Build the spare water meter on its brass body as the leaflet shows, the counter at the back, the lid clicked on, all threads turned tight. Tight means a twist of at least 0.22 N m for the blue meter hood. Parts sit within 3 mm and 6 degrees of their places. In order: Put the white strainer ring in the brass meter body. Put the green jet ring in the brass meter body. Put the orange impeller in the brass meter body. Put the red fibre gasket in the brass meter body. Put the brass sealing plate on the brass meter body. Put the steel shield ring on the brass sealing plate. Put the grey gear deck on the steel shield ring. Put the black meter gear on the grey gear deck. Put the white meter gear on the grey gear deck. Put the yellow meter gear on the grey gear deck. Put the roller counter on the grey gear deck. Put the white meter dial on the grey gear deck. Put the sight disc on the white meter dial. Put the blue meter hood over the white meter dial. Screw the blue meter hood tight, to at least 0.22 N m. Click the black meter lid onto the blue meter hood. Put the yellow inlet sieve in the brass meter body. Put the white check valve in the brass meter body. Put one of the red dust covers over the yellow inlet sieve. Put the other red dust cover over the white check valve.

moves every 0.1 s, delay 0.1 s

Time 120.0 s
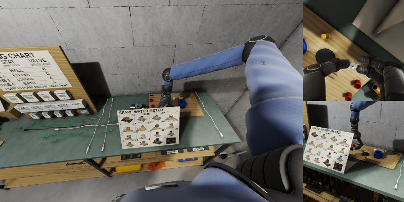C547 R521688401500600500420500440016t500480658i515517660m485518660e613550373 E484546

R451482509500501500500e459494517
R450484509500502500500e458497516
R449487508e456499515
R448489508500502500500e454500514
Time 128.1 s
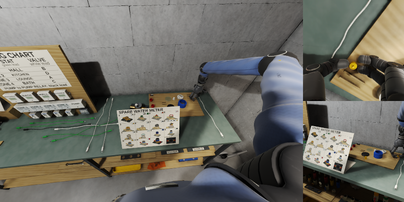C547 R608703451500600500419500441020t500478658i515520660m485520660e634561359 E484546

Rt500503500i500496500m500496500
Rt500503500i500496500m500496500
Rt500498500i500496500m500501500
Ri500496500
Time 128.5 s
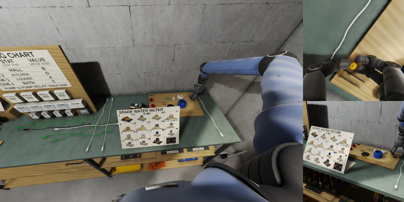C547 R608703451500600500419500441012t500482658i515515660m485517660e634561359 E484546

Ri500496500
Ri500496501
Ri500496501
Ri500496501
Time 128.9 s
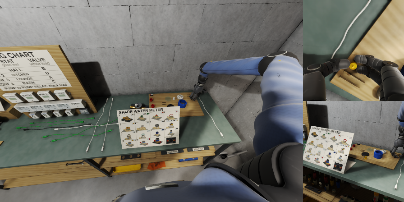C547 R608703451500600500419500441012t500480658i515510660m485519659e634561359 E484546

Rt500502500i500500499m500499500
Rt500503499i500500499
Rm500498500
Rt500502500
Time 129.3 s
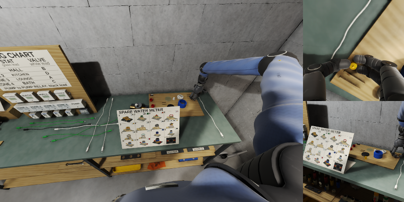C547 R608703451500600500419500441009t500482658i515509659m485518659e634561359 E484546

hold
hold
R499496499
R499493499t500501500i500499500
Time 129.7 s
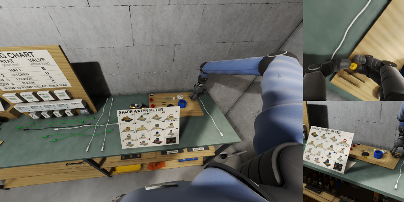C547 R608703451500600500419500441009t500482658i515509659m485518660e634561359 E484546

R499487499
R500482498t500502499m500498499
R500479498
R499480499e498493501
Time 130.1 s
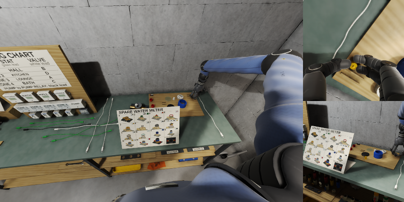C547 R608697450500600500419500441008t500483658i515508659m485518660e636558358 E484546

R498487499e495494503
R499494499500500500500t500501500e495499505
Re496505504
hold
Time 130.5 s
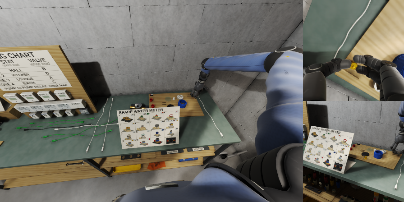C547 R608695451500600500419500441008t500483658i515508659m485518660e636556358 E484546

hold
R484490495500499500500
R469482491500497500500
R458477488500494500500
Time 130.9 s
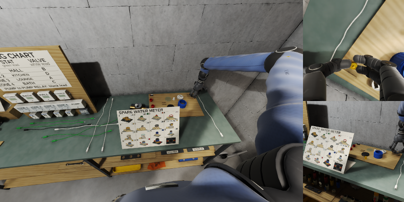C547 R602692449500600500420500440008t500483658i515508659m485518660e636555357 E484546

R454477487500491500500e493489507
R451478487500488500500e489487509
R451481486500486500500
R451484486499484500500
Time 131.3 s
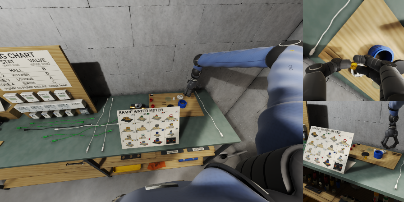C547 R582683444500600501432501427008t500483658i515508659m485518660e634549360 E484546

R450486486499483500500
R448488486499482500500
R448490485500481500500e479493514
R448492485500480501500e476492515
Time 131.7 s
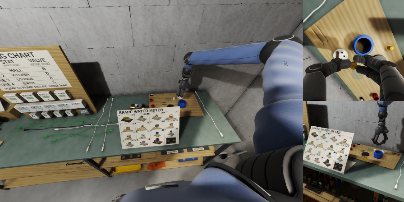C547 R560679438501600500453501412008t500483658i515508659m485518660e626546365 E484546

R449494485499479501500
R449496485499479500500
R448498485500479500500
R448499485500479500500
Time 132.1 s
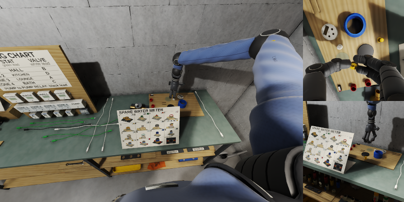C547 R539677432500600500483500401008t500483658i515508659m485518660e615543371 E484546

R448499485500479501500e467497516
R448499485500480501500
R448499485500480501500
R448500485500481500500
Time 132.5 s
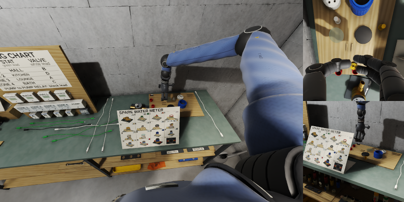C547 R517678426500600500514500401008t500483658i515508659m485518660e601542378 E484546

R448499485500481500500e460499514
R448499485500482500500e459499513
R448499485500484500500e458500512
R449500485500485501500e460502510
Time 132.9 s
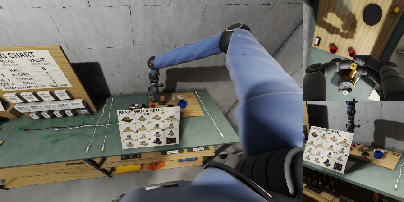C547 R495679420500600500539500408008t500483658i515508659m485518660e583541383 E484546

R449501485500487500500
R451503485500490500500
R455505487500493501500
R470508491
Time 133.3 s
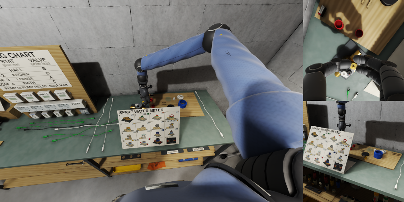C547 R475680414500600500553499415008t500483658i515508659m485518660e566543386 E484546

R486509495501499500500
R496505498
hold
hold
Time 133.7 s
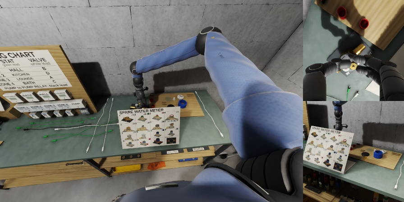C547 R471683413500600500554500416008t500483658i515508659m485518660e563545387 E484546

hold
R499504499
R499510499
R499511498
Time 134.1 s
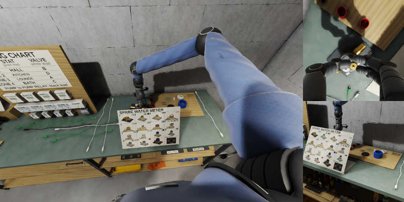C547 R471684414500600500554500416008t500483658i515508659m485518660e562545387 E484546

R499507499
R499502499
R500501499
Re497499500
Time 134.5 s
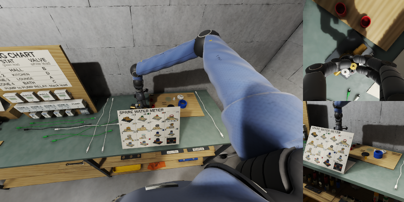C547 R471688413500600500554500416008t500483658i515508659m485517660e562548387 E484546

hold
hold
hold
R499499498m500499500
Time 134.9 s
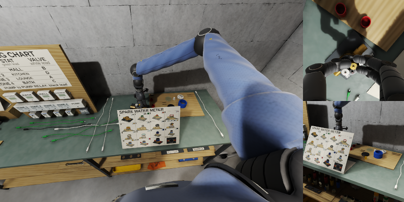C547 R471687414500600500554500416008t500483658i515508659m485517660e561546387 E484546

hold
Rt500499500i500501500m500501500
Rt500497500i500503500m500502500
Rt500496500i500504500m500504500
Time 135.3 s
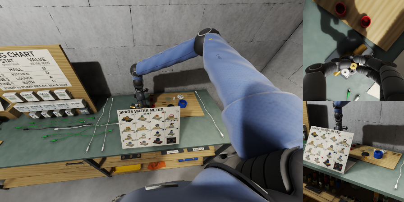C547 R471687414500600500554500416010t500482658i515509659m485519660e561546387 E484546

Rt500496500i500504500
Rm500501500
Rt500498500m500498499
Rt500500501i500506500
Rt500501500i500506501m500498500
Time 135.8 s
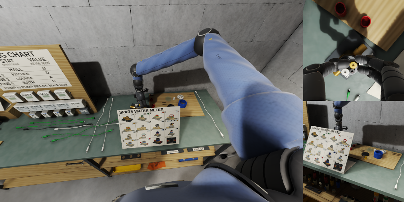C547 R471687413500600500554500416016t500478658i515513659m485520660e561546387 E484546

hold
hold
R500491499
R500484499i500501500
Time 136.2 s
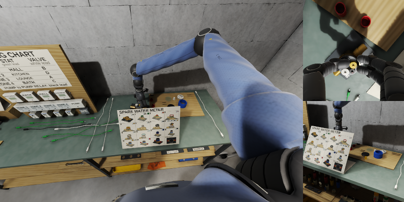C547 R471687413500600500554500416018t500479658i515518660m485519660e561546387 E484546

R499487499
Rm500501500
hold
hold
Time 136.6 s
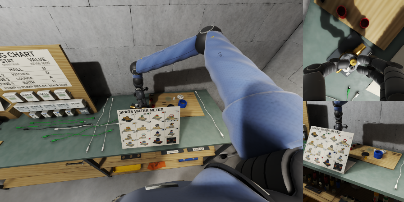C547 R471683414500600500554500416018t500479658i515519660m485519660e562544387 E484546

Rt500497503i500503503m500503503
Rt500483514i500518514m500517514
Rt500460521i500543520m500543520
Rt500443516i500557515m500557515
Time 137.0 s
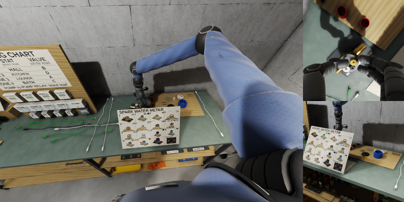C547 R471683414500600500554500416039t500469668i515530670m485530670e562544387 E484546

Rt500448505i500550504m500550504
Rt500467498m500529498
Rt500485496i500514497m500513497
hold
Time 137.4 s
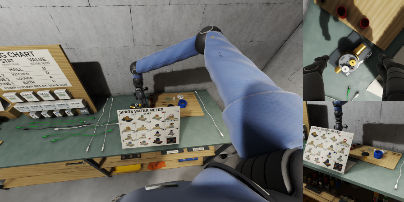C547 R471683414500600500554500416152t500411678i515587679m485587679e562544387 E484546

hold
R503494503500502500500t500508500i500492500m500492500
R507492509500504500500t500512500i500488500m500488500
R508491511500506500500t500511500i500489500m500489500
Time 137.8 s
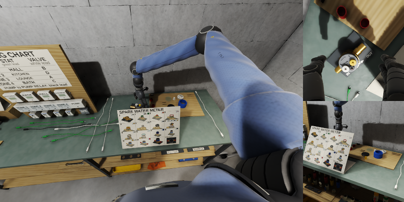C547 R472682415500600500552500415149t500413677i515585679m485584679e563543387 E484546

R507491511500507500500t500509499i500490499m500490499
R507490511501509500500t500507499i500490499m500489499
R508490511501510500500t500506500i500490500m500489500
R508491510500512501500t500506500i500489500m500488500
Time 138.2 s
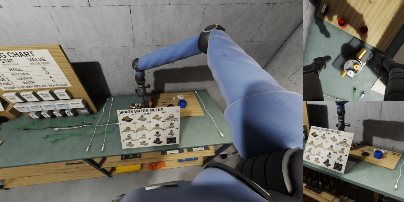C547 R476679420500600501542501409122t500426676i515571678m485569678e567542386 E484546

R508492511500513501500t500507500i500488500m500488500
R508493511501514500500t500508500i500489500m500488500
R507493511501515500500t500508500i500488500m500488500
R507493511501516500500t500509500i500488500m500488500
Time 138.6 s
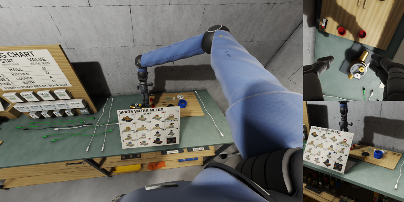C547 R479676425499600501523501403100t500434677i515557678m485555678e570543386 E484546

R508494512501517500500t500509500i500488500m500488500
R508495512501519501500t500509500i500488500m500488500e504504500
R508497513500520501500t500509500i500488500m500488500
R508498513501520501500t500509500i500488500m500489500
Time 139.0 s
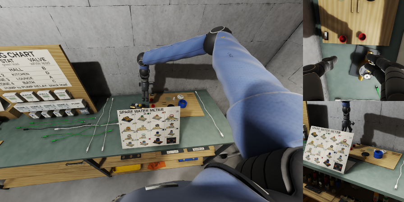C547 R483676431499600502496502400075t500445677i515543678m485541678e573546385 E484546

R508501512501521501500t500512500i500495500m500495500
R507499513501522501500t500512500i500495500m500496500
R507502512500522501500t500512500i500496500
R507503512501522501500t500501500i500498500
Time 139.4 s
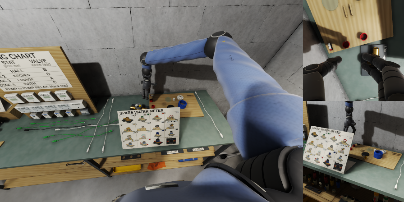C547 R486677437498600503465502406053t500459677i515534678m485533678e575551385 E484546

R507503513501521501500t500502499i500496499m500497499
R506504512501520501500t500502500i500499500m500499500
R505505512501520501500t500505500i500498500m500498500e498510501
R506506512501520501500t500504500i500499500m500499500
